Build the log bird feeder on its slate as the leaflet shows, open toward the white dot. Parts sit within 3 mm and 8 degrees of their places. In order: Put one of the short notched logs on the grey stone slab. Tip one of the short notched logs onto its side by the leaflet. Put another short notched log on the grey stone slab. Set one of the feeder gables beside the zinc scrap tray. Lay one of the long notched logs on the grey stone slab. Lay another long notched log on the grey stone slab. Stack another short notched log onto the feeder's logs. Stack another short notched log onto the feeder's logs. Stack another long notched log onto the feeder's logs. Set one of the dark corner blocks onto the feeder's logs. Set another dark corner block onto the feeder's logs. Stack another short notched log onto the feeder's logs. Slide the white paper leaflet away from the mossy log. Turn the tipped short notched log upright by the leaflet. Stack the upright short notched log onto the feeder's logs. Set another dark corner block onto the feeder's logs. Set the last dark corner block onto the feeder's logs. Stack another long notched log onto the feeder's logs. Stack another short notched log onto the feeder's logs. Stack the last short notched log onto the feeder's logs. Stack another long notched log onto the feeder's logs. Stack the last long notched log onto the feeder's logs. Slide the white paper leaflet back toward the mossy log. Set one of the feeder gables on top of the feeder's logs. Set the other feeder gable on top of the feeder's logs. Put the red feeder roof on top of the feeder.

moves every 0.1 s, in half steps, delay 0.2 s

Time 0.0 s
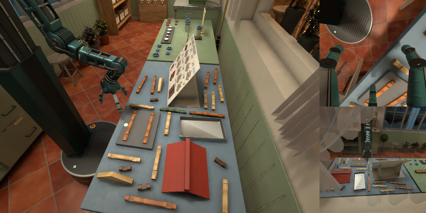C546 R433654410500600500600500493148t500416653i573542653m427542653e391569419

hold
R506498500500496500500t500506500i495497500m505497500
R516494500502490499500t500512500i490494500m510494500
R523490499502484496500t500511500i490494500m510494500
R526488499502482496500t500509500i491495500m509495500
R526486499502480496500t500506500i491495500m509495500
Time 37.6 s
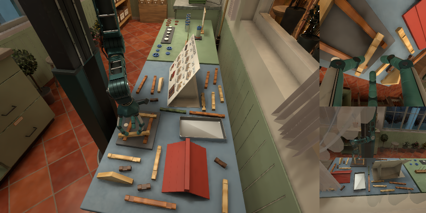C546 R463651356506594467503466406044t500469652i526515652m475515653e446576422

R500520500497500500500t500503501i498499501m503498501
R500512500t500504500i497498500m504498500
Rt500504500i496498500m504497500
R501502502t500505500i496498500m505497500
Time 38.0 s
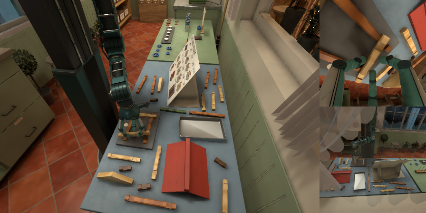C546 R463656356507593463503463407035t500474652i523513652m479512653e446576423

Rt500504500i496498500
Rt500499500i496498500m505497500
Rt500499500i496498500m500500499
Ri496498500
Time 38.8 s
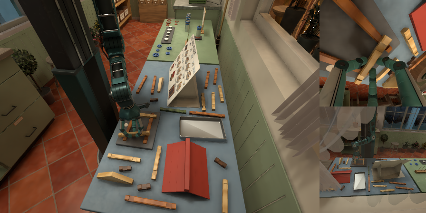C546 R464656357507593463503463407024t500476653i515509653m483510652e446576423

R500460500494478500500t500507498i496498497m506496497
R500474500492460499500t500506498
R500488500488446502500t500506498i497498498m504498499
R500498500488432505500m502499500
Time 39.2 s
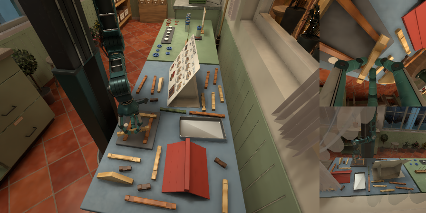C546 R464648357511592462513461409020t500477653i512507652m485509651e445575426

R500502500491424508500i498498499m501499500
R502504499493422511500i498497499m501498499
R500504497493422514500i498497499m501498499
R502504499495420515500i498497499m501498499
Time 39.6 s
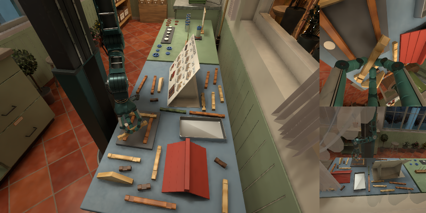C546 R464647357527590465556456430019t500477653i512507652m486508652e445575428

R502502499496420517500i498497498m501498499
R502502499497422518500i498497498m501498499
R502502499497422518500i499496499m501498500
R504502499497422518500i499496499m501498500
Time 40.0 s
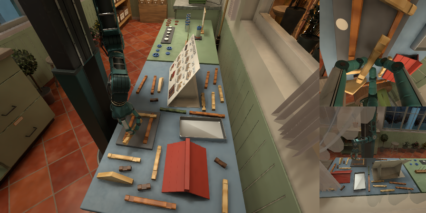C546 R465648357533592480589462475019t500477653i512507652m486508651e445575426

R504500499499422517500i499496499m501498500
R504502499500422518500i499496499m501497499
R504502499500422518500i499496499m500497499
R504504499500422516500i499496499m500497499
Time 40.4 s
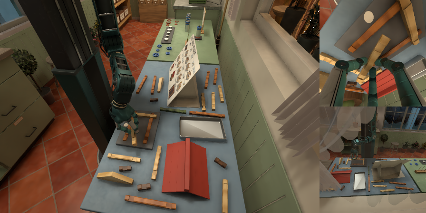C546 R465649357528596497592474529019t500477653i512507652m486508652e444576425

R503506500502422514500i499496499m500497499
R503510500502422514500i499496499m500497500
R504512499500424513500i499496499m500497500
R504514499498432510500i499496499m500497500
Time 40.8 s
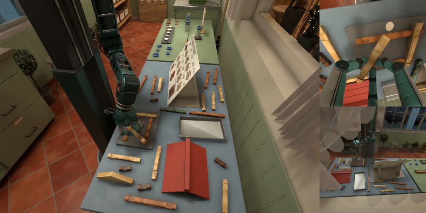C546 R466650357514599510564483575019t500477653i512507652m486508652e443576423

R502516499497446505500i499496499m500497499
R499516498497464503500i499496499m500497499
R499516498497478500500i499496499m500497499
Ri499496499m500497500
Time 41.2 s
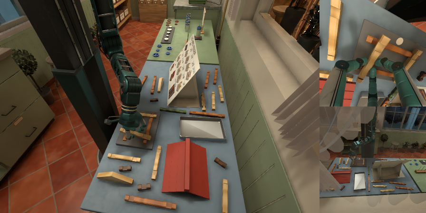C546 R466653357502599512525487596019t500477653i512507652m486508652e443576424

Ri499496499m500497500
R500500500i499496499m500497500
Ri499496499m500497499
Ri499496499m500497499
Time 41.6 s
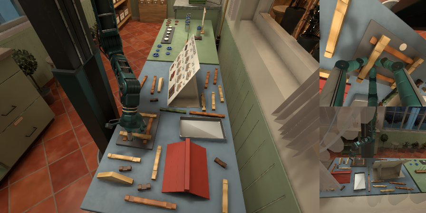C546 R466655356501599512519488598020t500477653i512507652m486508652e443576424

Ri499496499m500497499
Ri499496498m500497499
Ri499496498m500497499
Ri499496499m500497500
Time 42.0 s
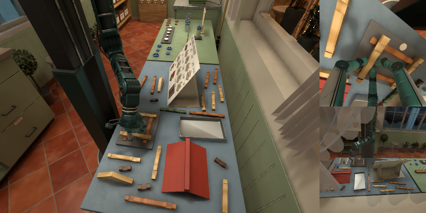C546 R466655356502599512519488597019t500477653i512507652m486508652e443576424

Ri499496499m500497499
R500500500502500499500i499496499m500497499
R498506501505502496500i499496499m500497500
R497510503508504494500i499496499m500497500
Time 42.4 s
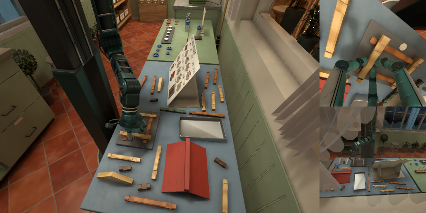C546 R466655356502599512519488597019t500477653i512507652m486508652e443576424

R497512503i499496499m500497500
R500510500i499496499m500497499
R500506500i499496499m500497499
R500504500i499496499m500497500
